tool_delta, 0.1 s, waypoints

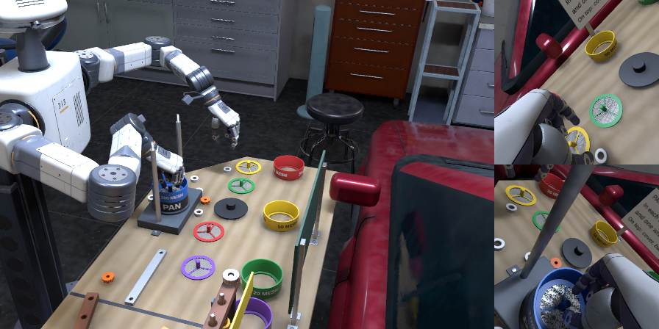R -204 813 1190, -2 100 6, 100 2 7, 12, tips 15 27 125, 15 66 125, 7 43 71, -10 39 62, -22 40 56. L -52 791 1404, 0 100 0, -88 0 48, 26, tips 15 -18 125, 16 -75 126, 6 -44 74, -10 -40 66, -21 -39 60. Base. Camera 917, 1 53 85, 100 -3 0

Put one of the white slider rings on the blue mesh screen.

R503503462499499500499t500501500i501500500m500500501r500500501l501499503 L515503510500500494494t500495498i500508499r500500501l500500500 B500499500
